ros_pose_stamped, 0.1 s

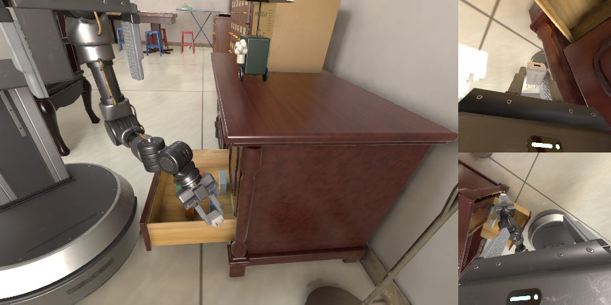R 493 92 642, 0 0 -100, 0 -100 0, 110. L 524 297 216, 57 13 -81, 21 93 30, 36. Camera 809 -21 720, -51 67 -55, 77 63 5
right_pose: {position: {x: 0.4929, y: 0.0923, z: 0.6418}, orientation: {x: 1.000, y: 0.000, z: -0.001, w: 0.000}}
right_gripper: {position: 0.1100}
left_pose: {position: {x: 0.5240, y: 0.2970, z: 0.2157}, orientation: {x: 0.147, y: 0.939, z: 0.117, w: 0.287}}
left_gripper: {position: 0.0359}

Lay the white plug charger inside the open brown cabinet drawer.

right_pose: {position: {x: 0.4930, y: 0.0922, z: 0.6420}, orientation: {x: 1.000, y: 0.000, z: 0.000, w: 0.000}}
left_pose: {position: {x: 0.4792, y: 0.3212, z: 0.1873}, orientation: {x: 0.144, y: 0.960, z: 0.074, w: 0.230}}
left_gripper: {position: 0.0000}
